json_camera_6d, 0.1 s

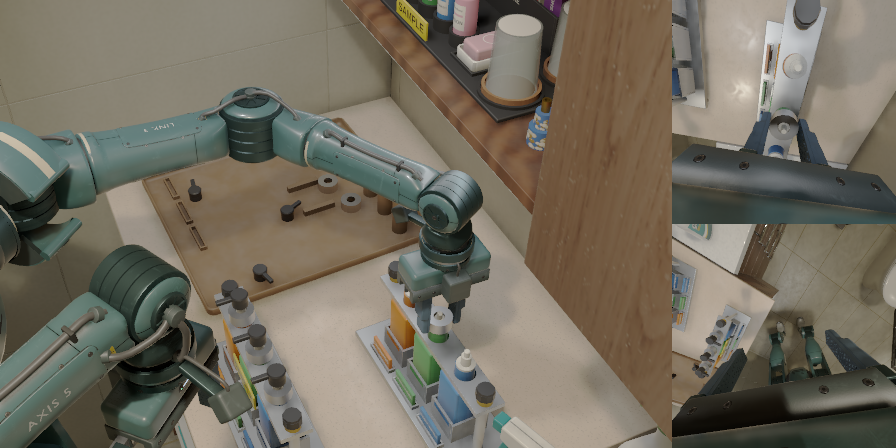R -148 207 829, 2 74 68, -39 63 -67, 110. L 140 127 1205, 1 74 67, 92 -26 27, 36. Base. Camera 1063, -2 -74 -67
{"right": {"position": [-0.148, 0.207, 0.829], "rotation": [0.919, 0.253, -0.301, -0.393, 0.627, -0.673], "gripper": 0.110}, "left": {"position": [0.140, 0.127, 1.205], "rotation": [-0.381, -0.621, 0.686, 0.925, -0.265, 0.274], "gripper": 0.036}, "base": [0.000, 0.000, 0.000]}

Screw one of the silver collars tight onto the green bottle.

{"right": {"position": [-0.148, 0.207, 0.829], "rotation": [0.919, 0.253, -0.301, -0.393, 0.627, -0.673], "gripper": 0.110}, "left": {"position": [0.140, 0.129, 1.206], "rotation": [-0.381, -0.620, 0.686, 0.925, -0.265, 0.274], "gripper": 0.027}, "base": [0.000, 0.000, 0.000]}
